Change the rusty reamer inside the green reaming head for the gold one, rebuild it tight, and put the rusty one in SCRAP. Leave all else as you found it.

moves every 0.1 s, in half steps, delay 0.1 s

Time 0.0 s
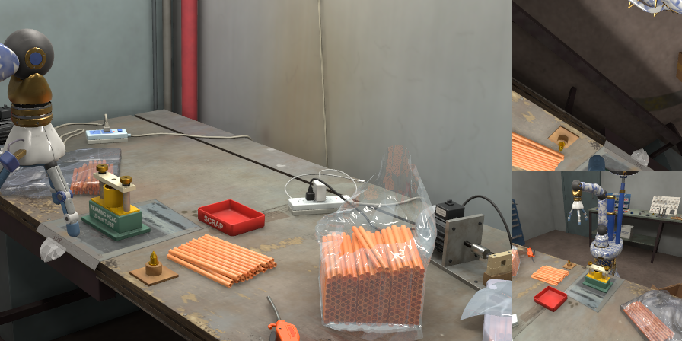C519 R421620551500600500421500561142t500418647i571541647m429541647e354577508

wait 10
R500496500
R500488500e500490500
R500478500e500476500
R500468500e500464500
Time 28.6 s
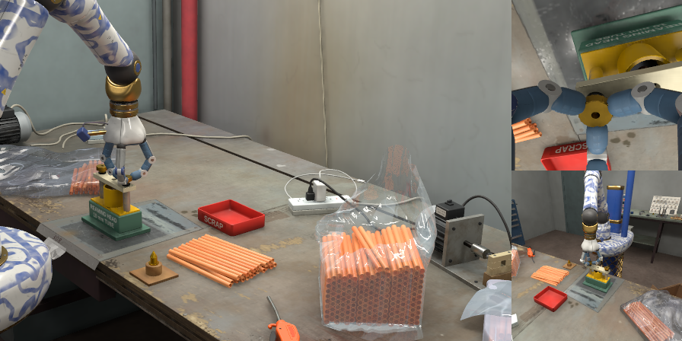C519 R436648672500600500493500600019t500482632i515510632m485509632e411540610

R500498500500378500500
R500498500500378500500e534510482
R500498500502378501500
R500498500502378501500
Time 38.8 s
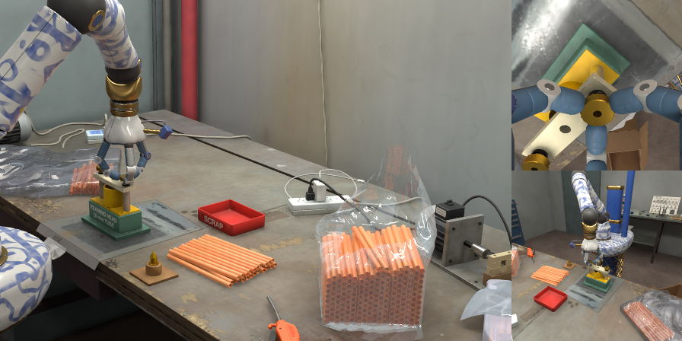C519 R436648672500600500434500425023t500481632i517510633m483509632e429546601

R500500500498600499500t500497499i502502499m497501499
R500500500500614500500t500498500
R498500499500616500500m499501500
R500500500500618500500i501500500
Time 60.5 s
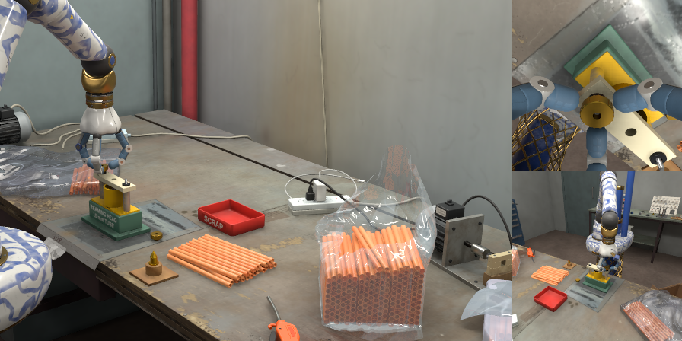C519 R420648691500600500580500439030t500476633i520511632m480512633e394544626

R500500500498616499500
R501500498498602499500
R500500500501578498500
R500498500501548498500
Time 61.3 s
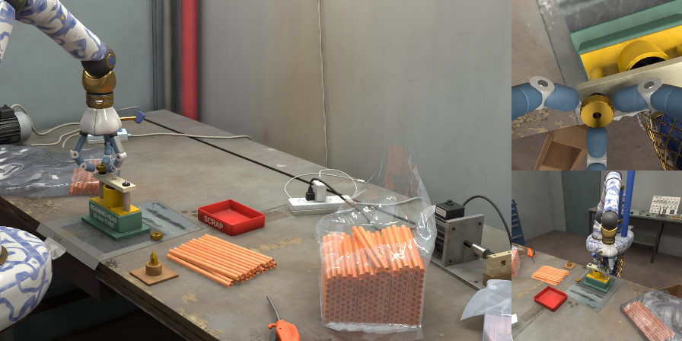C519 R420648691500600500489500401030t500476633i520511632m480512633e388545629

Rt500501500m501500500
Rt500506500i496498500m504497500
R500500500500498500500
R500500500500492500500t500505500i496498500m504497500
R501500498500482500500t500499500i496498500m505498500
R501498498500462500500t500500499i498499499m502499499
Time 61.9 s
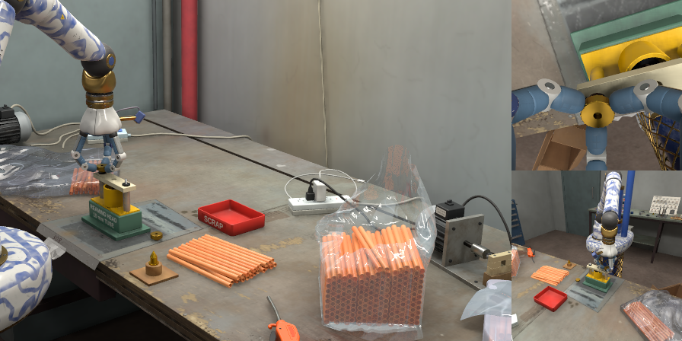C519 R420649691500600500492500400022t500481633i517510633m483509633e388545629

R500500500500440500500t500503497i495497497m506498496
R500500500500414500500t500505497i495496496m507498495
R502498501500392500500i494495496
R502498501499382502500t500504498i494495496m507497496
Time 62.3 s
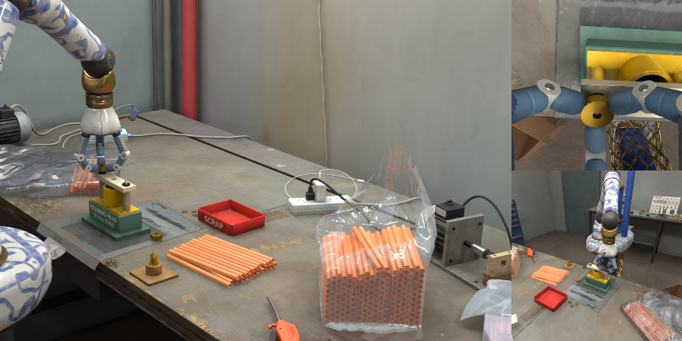C519 R420649691500600500533500406020t500481632i516510632m484508632e391545628

R500498500499378502500t500505497i493494495m508497495
R500498500502378501500m509497494
R500498500502378501500
R500498500499378502500i493494495
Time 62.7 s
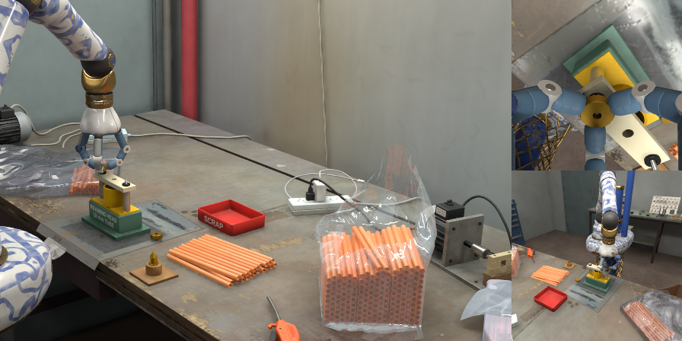C519 R420649691500600500593500464020t500482632i515509632m484507632e397544626

R500498500499378502500m509498495
R499498502500378500500
R499498502502378501500
R499498502499378502500
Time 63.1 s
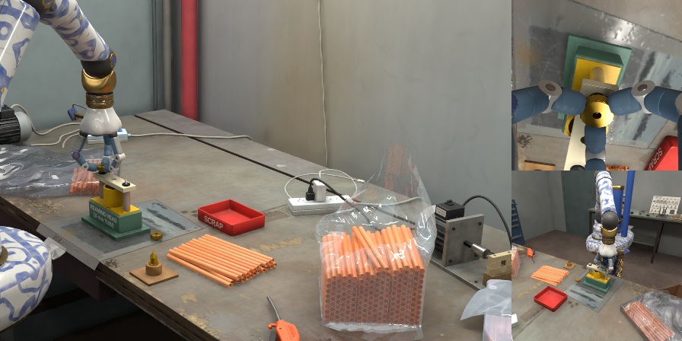C519 R420649691500600500587500550019t500482632i515509632m484508632e402544624

R499498502499378502500
R497498501500378500500e535508489
R498498499502378501500
R498498499500378500500
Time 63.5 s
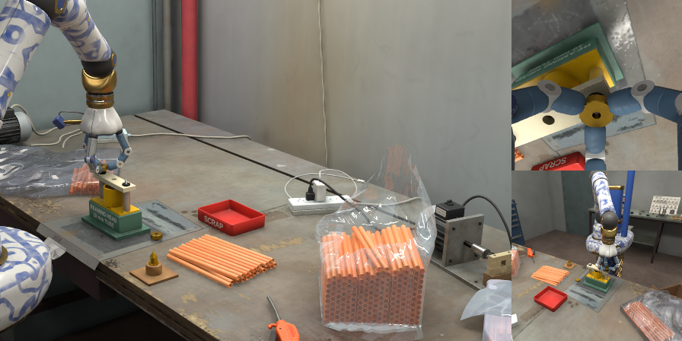C519 R420648691500600500516500599019t500481632i515509632m484508632e409546622

R497498501500378500500
R497498501499378502500
R498498499499376502500
R498498499500378500500
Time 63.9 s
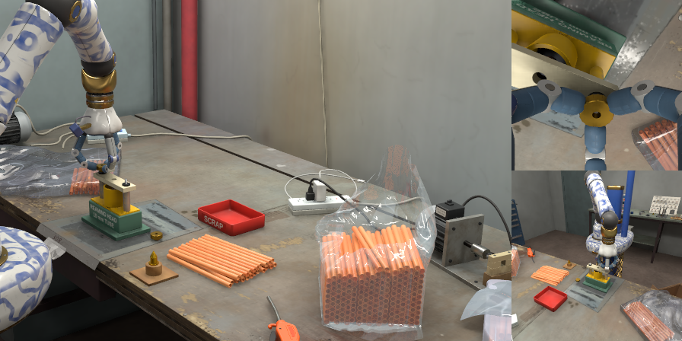C519 R420648691500600500433500575019t500481632i516509632m485507632e416548620

R498498499502378501500
R498498499502378501500
R498498499502378501500
R498496499500378500500
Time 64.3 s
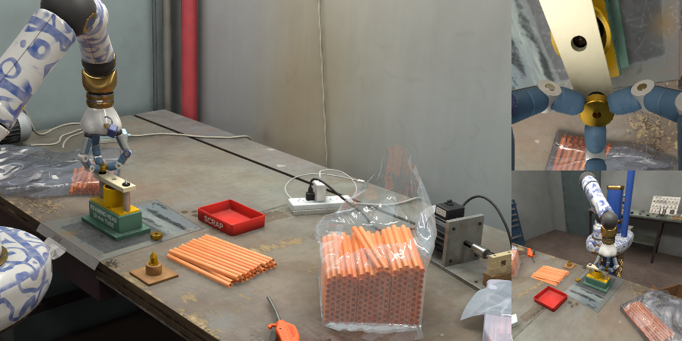C519 R420649691500600500400500495019t500481632i516509632m485507632e422551618

R500498500500378500500
R500498500502394501500t500505498i492494494
R500496500502420501500
R500498500500450500500
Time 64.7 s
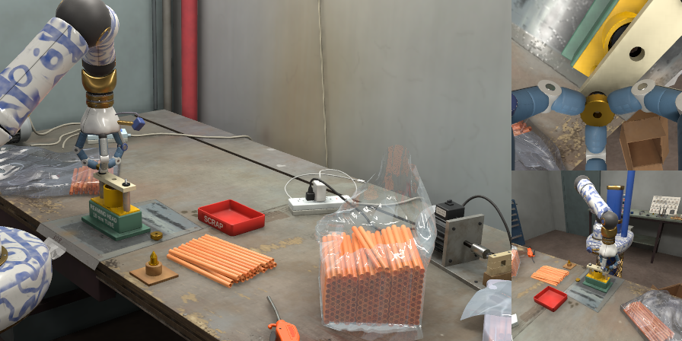C519 R420648691500600500437500422019t500482632i516509632m485508632e429555617

hold
hold
Ri492494494m507498496
Rt500502499i496497497m504499498
R500498500500506500500t500499500i499500500m500499500
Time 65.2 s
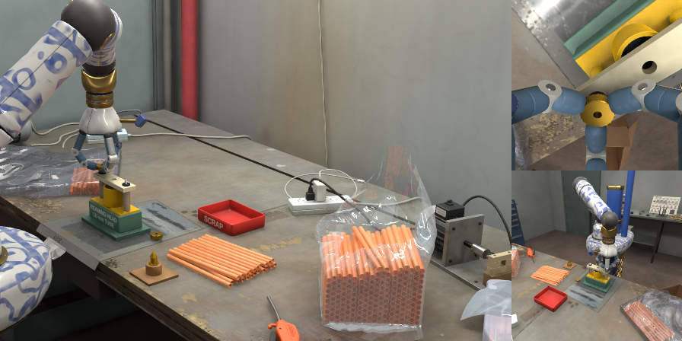C519 R420648691500600500456500410019t500482632i516509632m485508632e430556616

R500498500500522500500i501500500m499500500
R500498500500544500500t500498500i501500500m499501500e494494499
R500498500500574500500t500498499i502501499m498501499
R500500500500602500500t500497499i502502499m497502499
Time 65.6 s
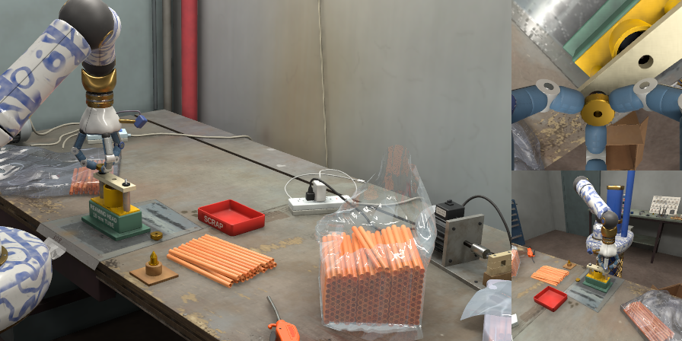C519 R420648691500600500442500419023t500480632i518509633m484509633e430556616

R498500499498614499500i502502499m497502499
R500500500498616499500t500498500
R500498500500618500500t500499501i500501501m498501501
R501498498500618500500
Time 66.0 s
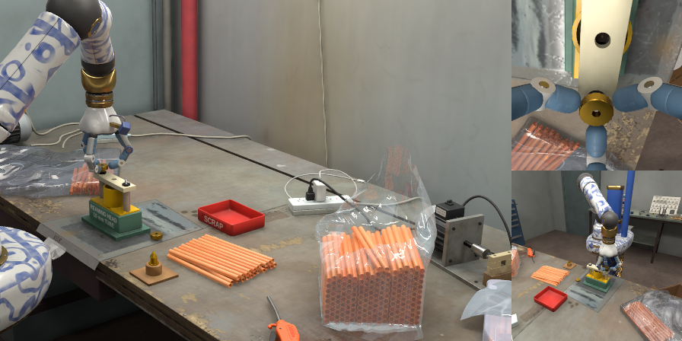C519 R420648691500600500402500483029t500477632i520511632m481511632e423551618

R501500498500616500500
R500500500498616499500
R500500500498618499500
R500498500500618500500
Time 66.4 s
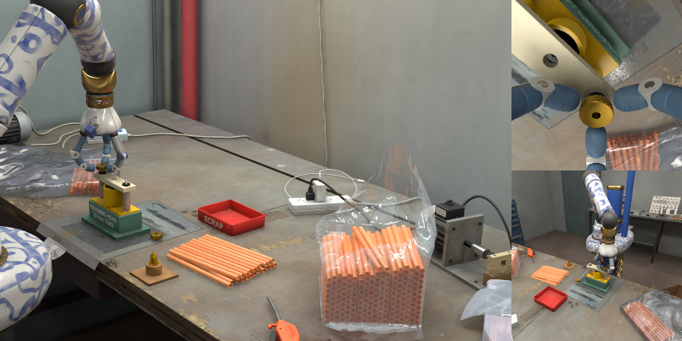C519 R420648691500600500422500563030t500476633i520512633m480511633e416548619

R501500498500616500500
R500500500500616500500
R500500500498616499500e477496507
R500498500498616499500
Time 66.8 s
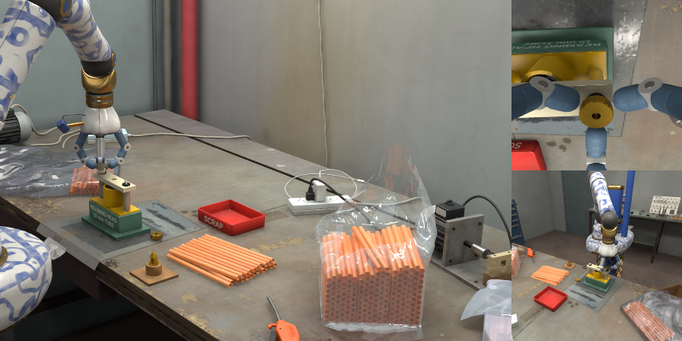C519 R420648691500600500496500600030t500476633i520512633m480511633e410546621

R500500500500616500500
R500500500500618500500
R501500498500618500500
R500498500499616497500
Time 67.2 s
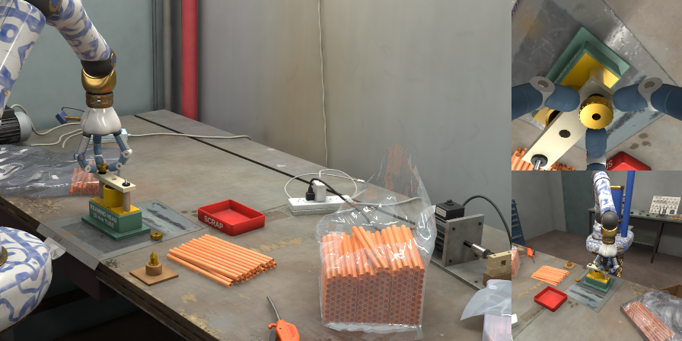C519 R420648691500600500573500569030t500476633i520512633m480511633e404545623

R500500500499616497500
R500500500500618500500
R501500498500618500500
R500498500500616500500
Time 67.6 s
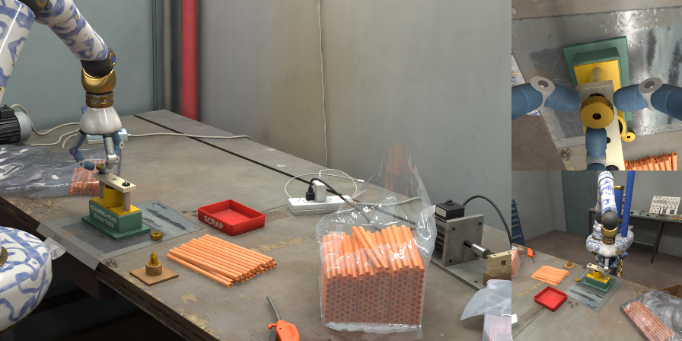C519 R420648691500600500600500491030t500476633i520512633m480511633e398544625

R500500500501616498500
R500500500499616497500
R500500500498618499500
R500500500500614500500
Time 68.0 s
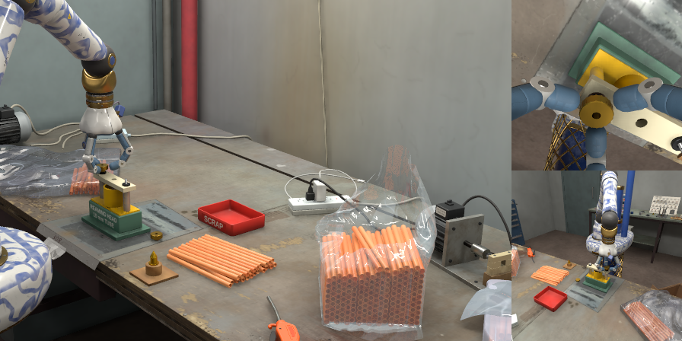C519 R420648691500600500559500419030t500476633i520512633m480511633e393545627

R501500498501592498500
R500498500501566498500m500501500
R500498500500536500500
hold
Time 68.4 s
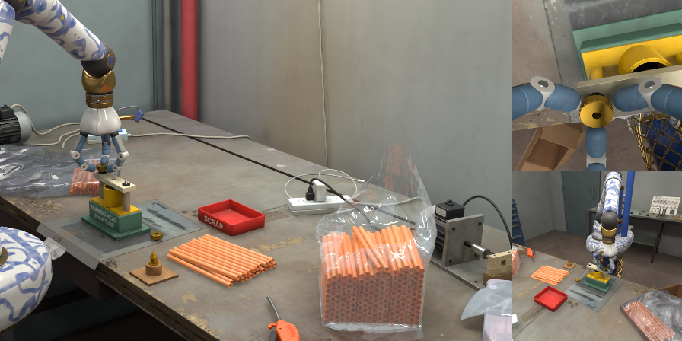C519 R420648691500600500495500400030t500476633i520512633m480511633e388545629

hold
R500500500
Rt500503500i497498500m502498500
Rt500505500i495497500m504497500
R500500500500496500500m504497500
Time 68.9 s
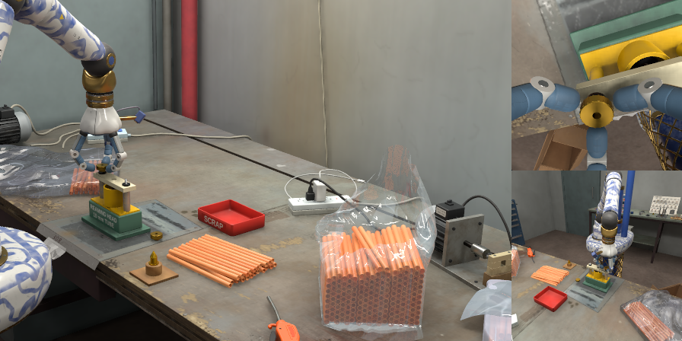C519 R420648691500600500490500401029t500477633i520511633m480512633e388545629

R500500500500488500500t500504500i495497500m505498500
R500500500500478500500t500503500i500500499m501500500e512498497
R500500500500454500500t500500499i496498497m503498498
R500500500500428500500t500503497i493495495m507497495
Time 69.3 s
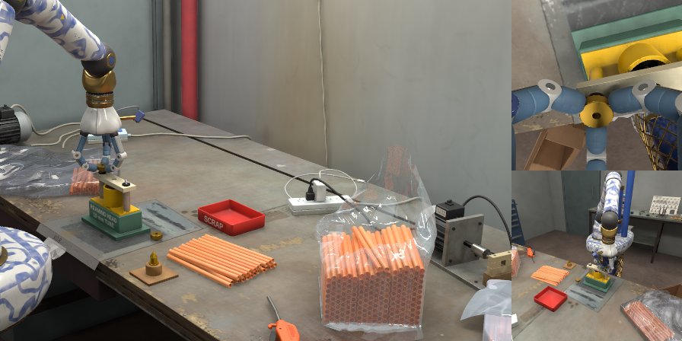C519 R420648691500600500498500400022t500482633i516510634m483509633e389545628

R500500500500404500500t500505496i490493493m510495493
R500498500500388500500i491494494m509496494
R500498500499380502500
R498498499499378502500m508496495
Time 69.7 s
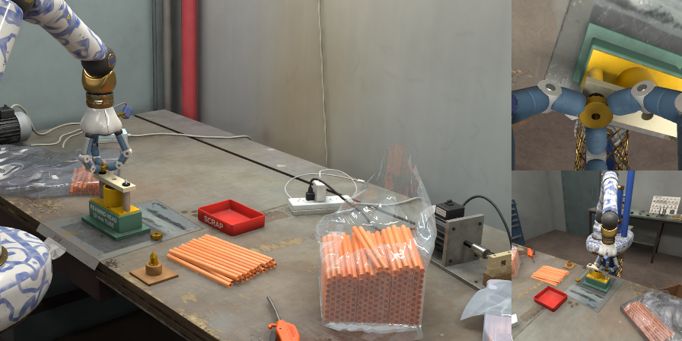C519 R420648691500600500559500419020t500482632i515509632m484509632e393544627

R498498499501378503500
R498498499502378501500
R498498499500378500500
R498498499500376500500
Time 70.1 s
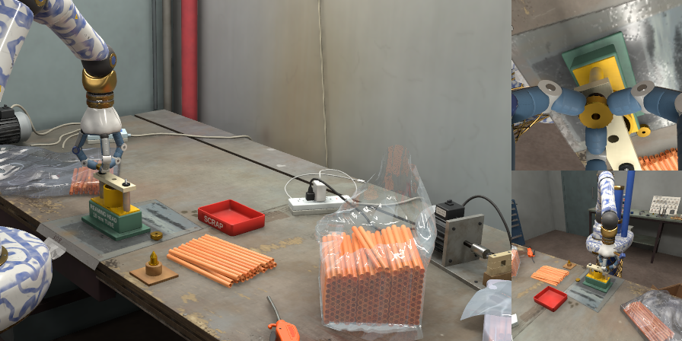C519 R420648691500600500600500494020t500482632i515509632m484509632e399544625

R498498499499376502500
R500498500499378502500
R500498500502378501500
R501498498502378501500
